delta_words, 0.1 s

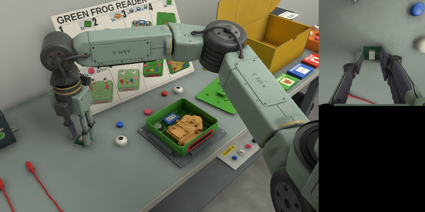R -216 527 522, 0 100 0, 96 0 -29, 36. Camera 555, -1 64 77, 100 1 0

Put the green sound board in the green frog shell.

R down 3 tipaway 0 close 13
